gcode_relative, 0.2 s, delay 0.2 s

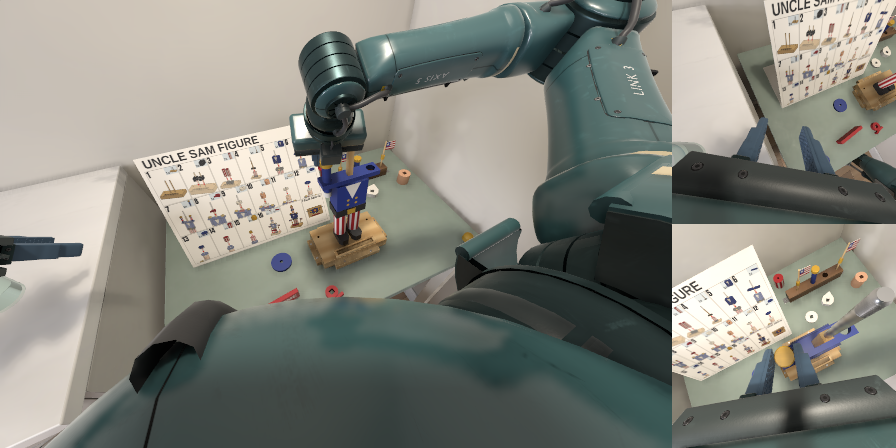R 437 -200 306, 49 -18 -85, -34 -94 0, 27. L 466 253 283, 44 -37 -82, -65 -76 0, 45. Base. Head -29 52. Camera 96 -36 575, 54 -30 -78, -48 -88 0

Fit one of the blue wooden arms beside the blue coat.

T1 G91 G1 X0.0 Y0.1 Z-9.6 A0.0 B0.0 C0.0 S0.4
